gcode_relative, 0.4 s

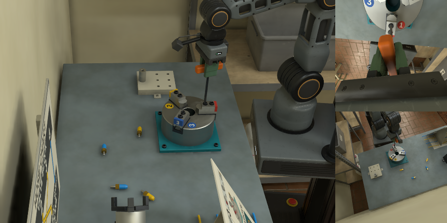R 363 116 240, 0 0 -100, 41 -91 0, 17. Base. Camera 469 1470 1162, 0 -78 -63, -100 -4 5

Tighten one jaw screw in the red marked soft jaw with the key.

G91 G1 X-0.6 Y0.8 Z0.2 A0.0 B0.1 C50.5 S0.2
